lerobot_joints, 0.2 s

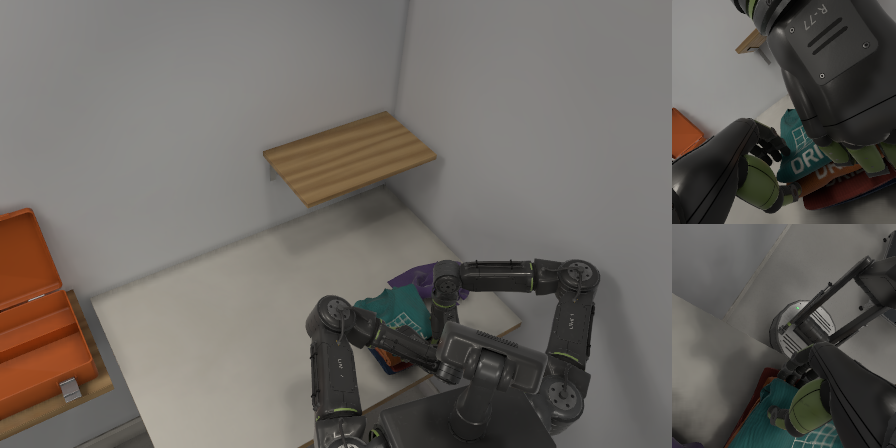R joints 100 44 -104 111 100 -85 -121, 425 -187 96, 50 5 -86, -86 -10 -50, 34, tips 15 22 124, 21 72 125, 4 71 125, -13 72 122, -28 74 109. L joints 95 -10 -109 112 50 -115 138, 392 -60 100, 35 11 -93, -88 -29 -37, 37, tips 15 -21 125, 21 -73 126, 4 -73 125, -13 -73 122, -28 -75 110. Torso joints 367. Base. Camera -407 441 1429, 67 -26 -70, -32 -95 5
{"right_j1.pos": 100.1, "right_j2.pos": 44.1, "right_j3.pos": -103.8, "right_j4.pos": 111.5, "right_j5.pos": 99.8, "right_j6.pos": -85.1, "right_j7.pos": -121.0, "right_grip.pos": 36, "right_thumb_x.pos": 14.6, "right_thumb_y.pos": 21.9, "right_thumb_z.pos": 124.3, "right_index_x.pos": 21.0, "right_index_y.pos": 71.5, "right_index_z.pos": 125.2, "right_middle_x.pos": 4.1, "right_middle_y.pos": 71.2, "right_middle_z.pos": 125.1, "right_ring_x.pos": -12.5, "right_ring_y.pos": 71.6, "right_ring_z.pos": 121.5, "right_little_x.pos": -27.7, "right_little_y.pos": 73.8, "right_little_z.pos": 109.3, "left_j1.pos": 95.5, "left_j2.pos": -9.5, "left_j3.pos": -109.2, "left_j4.pos": 112.1, "left_j5.pos": 49.5, "left_j6.pos": -115.0, "left_j7.pos": 138.0, "left_grip.pos": 38, "left_thumb_x.pos": 15.2, "left_thumb_y.pos": -20.8, "left_thumb_z.pos": 124.5, "left_index_x.pos": 21.0, "left_index_y.pos": -72.5, "left_index_z.pos": 125.6, "left_middle_x.pos": 3.9, "left_middle_y.pos": -72.6, "left_middle_z.pos": 125.1, "left_ring_x.pos": -12.7, "left_ring_y.pos": -73.0, "left_ring_z.pos": 121.6, "left_little_x.pos": -27.9, "left_little_y.pos": -74.8, "left_little_z.pos": 109.7, "t1.pos": 366.7, "forward.pos": 0.0, "left.pos": 0.0, "turn_left.pos": 0.0}

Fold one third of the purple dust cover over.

{"right_j1.pos": 100.7, "right_j2.pos": 43.9, "right_j3.pos": -103.3, "right_j4.pos": 110.5, "right_j5.pos": 102.6, "right_j6.pos": -87.1, "right_j7.pos": -121.4, "right_grip.pos": 47, "right_thumb_x.pos": 14.5, "right_thumb_y.pos": 16.7, "right_thumb_z.pos": 124.6, "right_index_x.pos": 21.0, "right_index_y.pos": 76.5, "right_index_z.pos": 125.5, "right_middle_x.pos": 4.1, "right_middle_y.pos": 76.7, "right_middle_z.pos": 125.1, "right_ring_x.pos": -12.6, "right_ring_y.pos": 76.8, "right_ring_z.pos": 121.5, "right_little_x.pos": -27.7, "right_little_y.pos": 79.1, "right_little_z.pos": 109.3, "left_j1.pos": 94.8, "left_j2.pos": -7.5, "left_j3.pos": -105.9, "left_j4.pos": 113.2, "left_j5.pos": 50.6, "left_j6.pos": -115.2, "left_j7.pos": 135.9, "left_grip.pos": 48, "left_thumb_x.pos": 15.1, "left_thumb_y.pos": -16.5, "left_thumb_z.pos": 124.6, "left_index_x.pos": 21.0, "left_index_y.pos": -77.6, "left_index_z.pos": 125.6, "left_middle_x.pos": 4.0, "left_middle_y.pos": -77.5, "left_middle_z.pos": 125.1, "left_ring_x.pos": -12.6, "left_ring_y.pos": -77.9, "left_ring_z.pos": 121.6, "left_little_x.pos": -27.9, "left_little_y.pos": -80.1, "left_little_z.pos": 109.6, "t1.pos": 363.1, "forward.pos": 0.0, "left.pos": -0.1, "turn_left.pos": 0.0}
